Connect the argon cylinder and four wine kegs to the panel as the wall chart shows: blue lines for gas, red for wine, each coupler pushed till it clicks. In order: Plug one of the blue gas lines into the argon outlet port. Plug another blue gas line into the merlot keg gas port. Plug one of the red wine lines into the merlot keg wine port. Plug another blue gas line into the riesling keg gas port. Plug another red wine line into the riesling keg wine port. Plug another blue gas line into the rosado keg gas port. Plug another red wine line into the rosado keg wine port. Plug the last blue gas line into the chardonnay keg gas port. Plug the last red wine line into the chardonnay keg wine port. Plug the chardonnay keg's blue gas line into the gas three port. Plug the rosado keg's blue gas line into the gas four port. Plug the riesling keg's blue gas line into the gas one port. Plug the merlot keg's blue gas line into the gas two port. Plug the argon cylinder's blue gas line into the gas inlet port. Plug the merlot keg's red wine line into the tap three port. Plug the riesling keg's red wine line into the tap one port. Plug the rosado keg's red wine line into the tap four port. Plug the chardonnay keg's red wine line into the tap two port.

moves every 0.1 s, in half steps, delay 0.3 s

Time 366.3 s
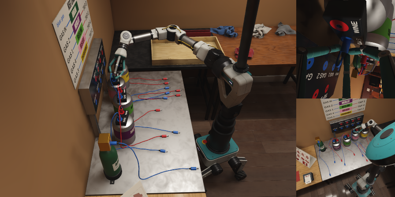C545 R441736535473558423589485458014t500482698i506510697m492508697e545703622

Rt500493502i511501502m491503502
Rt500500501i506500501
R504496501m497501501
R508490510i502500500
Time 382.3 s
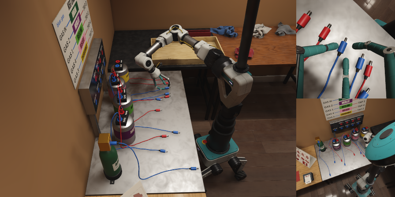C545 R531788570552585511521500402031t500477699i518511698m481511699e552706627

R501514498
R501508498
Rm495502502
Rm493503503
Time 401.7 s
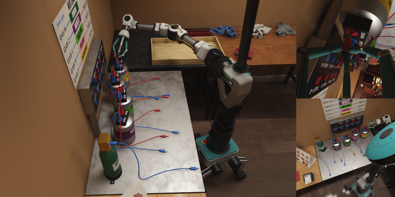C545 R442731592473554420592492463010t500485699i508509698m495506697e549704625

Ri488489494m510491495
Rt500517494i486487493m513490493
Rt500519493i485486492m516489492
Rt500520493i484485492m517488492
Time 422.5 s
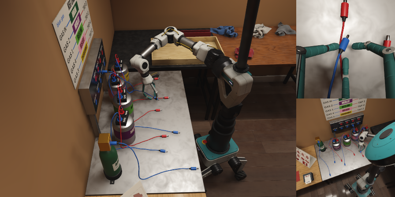C545 R508791542527596489466499406033t500477700i520511699m480512700e542706619

hold
hold
Rt500506500i495497500m505497500
Rt500511500i491495500m510494500
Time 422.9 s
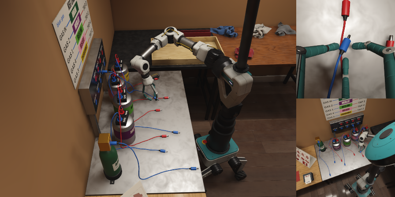C545 R507793542527596490466499406033t500477700i520511699m480512700e542706619

Rt500504499i496498499m505497499
Rt500509497i488493496m512493496
Rt500518494i478486491m520488491
Rt500521493i475484489m522487490
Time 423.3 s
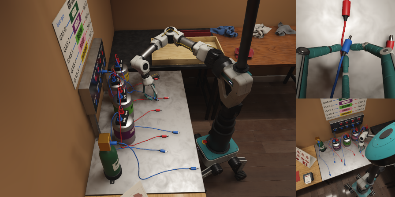C545 R508793542527596489466499406019t500484700i515509700m487507700e542706619

Rt500514496i484488494m514492495
R503500500t500513496
hold
R503502500
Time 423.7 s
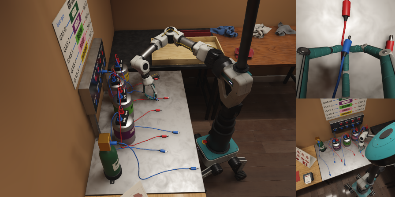C545 R508793542527596489466499406012t500486699i510510699m491506698e542706619

hold
R503502500t500514495i484487493m515491493
R504502498t500516495i481486492m517489492
Rt500518494i479484491m519488491
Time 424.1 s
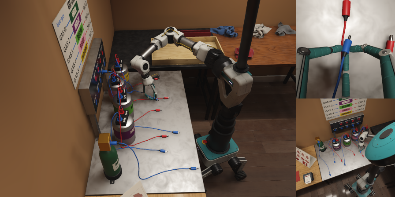C545 R507793542527596489466499406013t500486699i511510699m491506698e542706619

Rt500519493i478484490m520488490
hold
hold
hold
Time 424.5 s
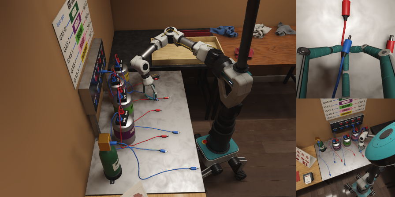C545 R508793542527596489466499406011t500487699i508510698m492506698e542706619

R503484500
R503464500500496500500
R502428501495482507500t500516495i484485492m516490493
R502396501491462513500t500513496i488487494m513492495
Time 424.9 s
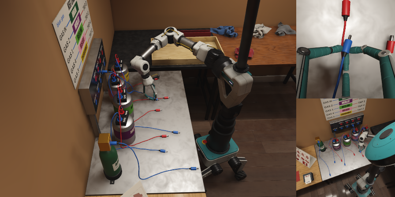C545 R508793542527596490466499406011t500487698i508511698m492506698e542706619

R502374504487436522500
R503368507485412529500
R500368510486396534500e525472520
R496368512488390535500e526472518
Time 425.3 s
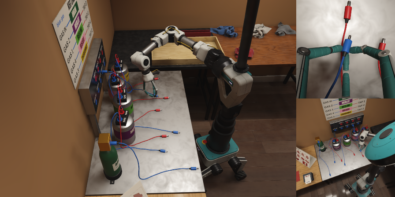C545 R507780543523597490483494402012t500486699i508510699m492506698e544703621

R493370514491386538500e524472514
R490372518495386535500
R484374520499384536500
R478376524505384535500
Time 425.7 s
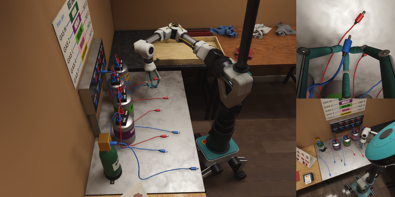C545 R505759545509599492541489410012t500486699i508510699m492506698e548699624

R470380525510384534500
R463382528513384534500
R453388528518386534500e503472495
R442396530520386534500e503472495
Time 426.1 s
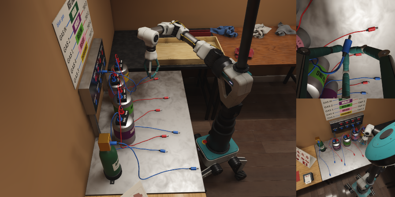C545 R501739549494600493588502453012t500486699i508510699m492506698e550695625

R428410530528386534500
R413424530530386533500
R401444526536388532500
R392462525539390532500t500515495i485486493m516490493
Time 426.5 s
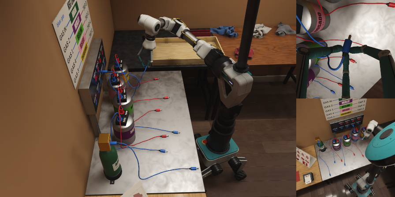C545 R492724553481598495598519507012t500486699i508510699m492506698e550692624

R389482520543392532500t500517494i483485491m518488491
R384498517548394533500t500519493i480483490m520487490e491498492
R377516512548402529500
R372526509545414526500
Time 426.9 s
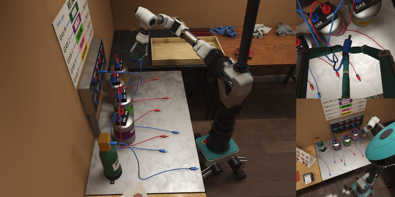C545 R473715558465594497565527571011t500486699i508510698m492506698e548689621

R377536505533440518500i481483490m520488490
R388540503519466511500
R414534501508484506500
R441524498
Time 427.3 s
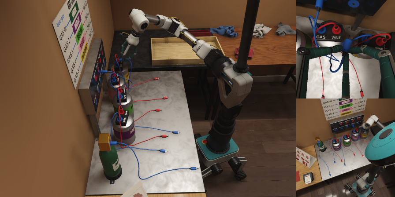C545 R451719560453588499520512597011t500486699i508510698m492505698e544688618

R468512497t500516494i485485492m516490492
R487504498500500503500t500513496i488488494m513492494
R498500499
hold
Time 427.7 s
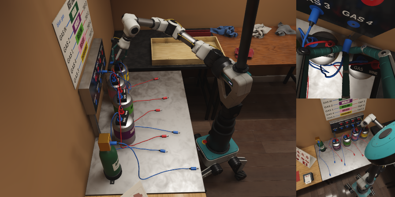C545 R439724561452588499513508599011t500486699i508510698m492505698e540689614

hold
hold
R497496498501496508500
R491498499504494515500
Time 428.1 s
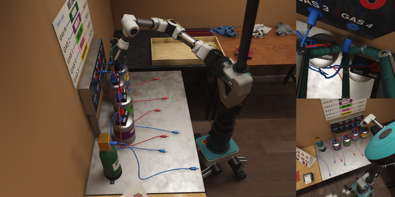C545 R439724561451587499513508599012t500486699i508510698m492506698e540689614

R487498498505494518500
R485498497503494517500
R485496497
R487498498
R486498500
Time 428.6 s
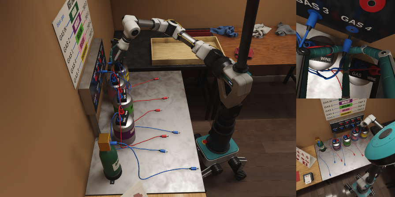C545 R437724561446584499511508599012t500486699i508510698m492506698e541690616

R484498499
hold
hold
R497496498500500503500t500516495i486486494m516490493
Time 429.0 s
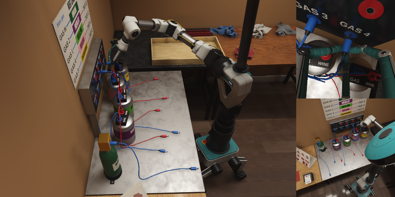C545 R433724561442582499509507599012t500486699i508510698m492506698e541691616

Rt500518494i484484492m519489492
Rt500520493i482483491m521488490
hold
Rt500522492i480481489m524487488
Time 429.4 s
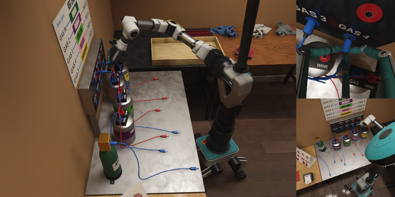C545 R432724561442582499509507599012t500486699i507510698m491505698e541691615

R494498498t500523491i479480488m526486487
R490498498i478480488
R484498499499500502500t500524491m526485487
R480498498499500504500t500524490i477478486m527485486
R478498500i477478487m528485486
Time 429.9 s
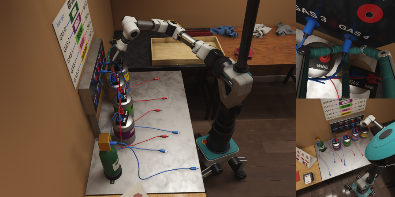C545 R432724561442581499509507599011t500487699i507510698m491505698e541691615

R476498500i479478487
R476498500t500526490i477476486m531484484
R477498501t500527489i474476484m533482483
hold
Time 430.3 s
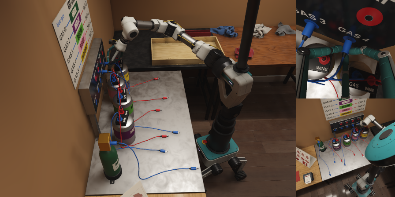C545 R431724560442581499508508599011t500487698i504511698m490505698e540691614

Rt500527489
hold
hold
R497496500t500524491i477480486m530484485
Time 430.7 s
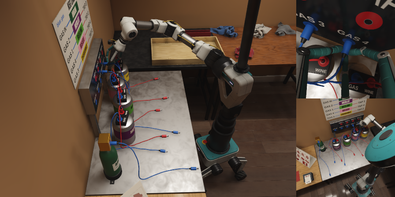C545 R429725560442581498508507599011t500487698i503511697m489505698e539691614

R506496499500500500500t500510496i492490494m515493493
R510496500t500493501i511500501m496504500
R511494498t500488502i518504503m489507502
R517480497t500487502i519504503m487508502e507494505
R526462494t500493501i513501502m492505502e508484503
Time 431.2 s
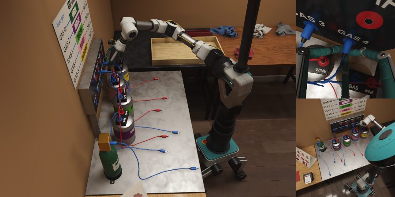C545 R429725560442581498508507599014t500486698i504512697m489506698e539691614

R547434484500502500500t500499500i504498500m498501500
R572412470497506498500
R600406448487518491500
R618412429477534484500
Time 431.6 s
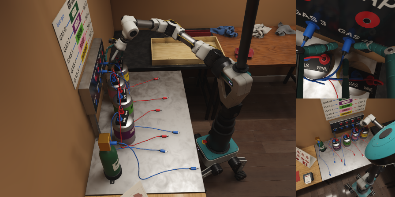C545 R432722560442581498508508599040t500474700i523514700m477513700e540690615

R625432412466554476500
R627454401460570467500
R625476394456580462500e474458450
R623494393457586460500e472462446
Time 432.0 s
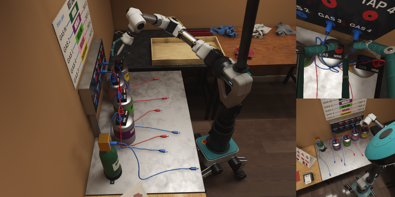C545 R447708552445584498520515597039t500474700i523513700m478513699e541684614

R620508391463592459500e472470446
R617520391465594459500e468478444
R614530389471596458500e468484444
R611540390475596458500i499500500
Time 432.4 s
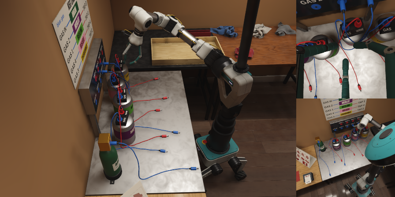C545 R468705535462592497562528573039t500474700i523513700m478513699e538677606

R610548391480598459500
R605556391485598458500
R603564391491598457500
R600572394495600458500e467510443
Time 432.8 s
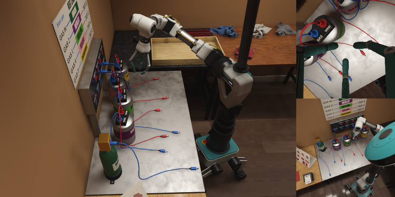C545 R487711517481598496594519527038t500474700i522513700m478513699e532673597

R596580396501600457500e468512441
R594586400505600457500
R590592402510598458500
R586600404515598457500
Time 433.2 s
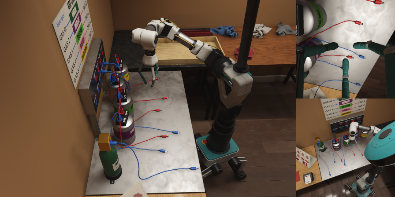C545 R506724498505600495594494467038t500474700i522513700m478513699e525674584

R583610409522596457500
R578616413527596458500
R570626420531594458500
R563634427534592458500
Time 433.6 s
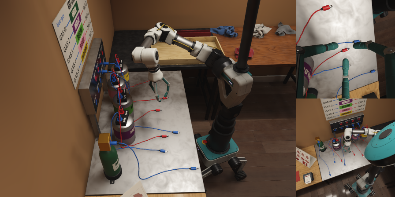C545 R519737484523597494566481427038t500474700i522513700m478513699e521676576

R556644437535582461500e472570442
R548650445533570467500e476574444
R536644459526550477500e480576455
R527630472516530487500
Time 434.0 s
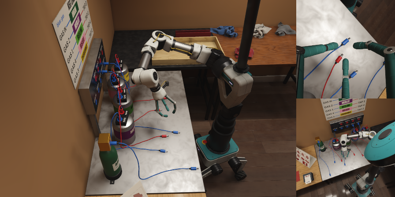C545 R532760470544589494511488401038t500474700i522513700m478513699e514687562

R517600485
R510570492
R505538496500502500500
R504518498
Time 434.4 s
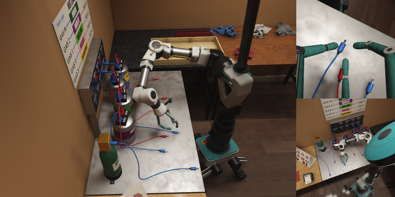C545 R537782464553585494488500401038t500474700i522513700m478513699e512698555

R503506500
hold
hold
hold
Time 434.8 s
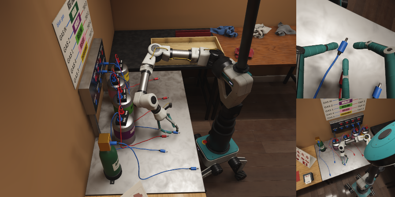C545 R538787464553585493487500401038t500474700i522513700m478513699e511701554

hold
R504506501500502500500t500502500i498498500m502499500
R506516499500504500500t500505498i494496498m506497498
R507526500t500502500i499499500m502499500
R506532499499504502500t500505499i494497498m506497498
R504532501t500499501i502501501m499501501
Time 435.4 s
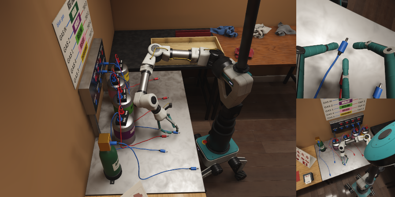C545 R538787464553585493487500401035t500476699i521512700m479512699e511701554

R503526500m498501501
R503518500
hold
Rm495502502
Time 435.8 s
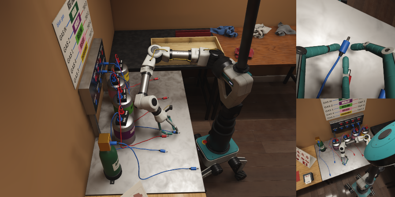C545 R538792464552585492485500401029t500479699i518510699m482510699e511704555

Rm493502503
Rm492503503
Rm490503503
Rt500503500i498499500m495501503
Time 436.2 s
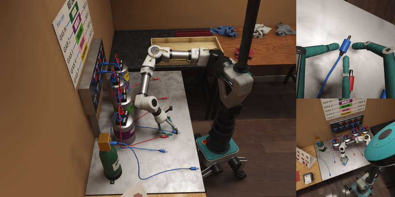C545 R538794464552585491485499401029t500477699i520511700m486510697e511705555

Rt500508500i493496500m502497502
R504506498t500502500i498499500m498500502
R504508498t500508498i490494497m506495499
R503508495t500515495i482489493m514490495
R502508497t500520493i477486490m520487492
R504506498i481486491m517488492
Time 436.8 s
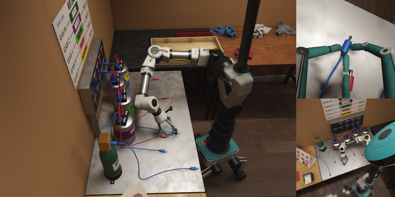C545 R538794464552585491485499401019t500482699i515509699m489507698e511705555

R504504498t500519493i485486493
R504504498i486486493m514488493
Rt500518494i487485493m513487493
hold
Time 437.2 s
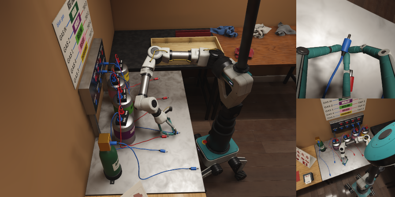C545 R538795464552585491485499401010t500484699i508508697m494506697e511705554

hold
R504488498i487484493m513487493
R503466500499498502500
R500424503493488507500i488483493m513486493
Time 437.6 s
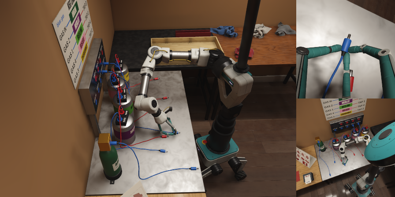C545 R538795464552585491485500401010t500484698i508508697m494506697e511705554

R495384507485472514500t500513496i495488497m505490497
R490358510473448525500m504490497
R486350517466426535500t500515495
R478348521461408541500t500516495
